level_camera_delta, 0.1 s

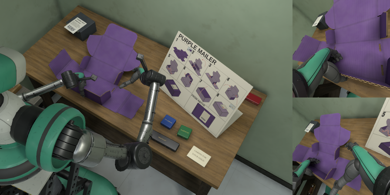R -96 1162 848, -81 58 2, 32 43 84, 96, tips 15 -35 107, 21 129 107, 4 129 109, -13 130 106, -30 123 86. L -312 1282 878, 6 99 -8, 10 -9 -99, 56, tips 15 -11 124, 21 -82 126, 4 -83 125, -12 -82 122, -28 -85 109. Base. Camera 2103, 0 84 54, 100 0 0

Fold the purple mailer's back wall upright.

R498510513494510513500t500502502i500499501m500499501r500498502l501499502 L499509498497500499485t500495500m500501502r500500500 B500500500
